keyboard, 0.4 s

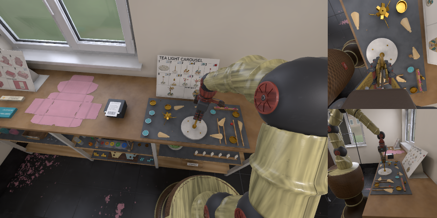R 198 710 440, 0 100 1, 34 -1 94, 11. Base. Camera 865, 0 82 57, 100 0 0

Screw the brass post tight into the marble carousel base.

> e52 j1 x11
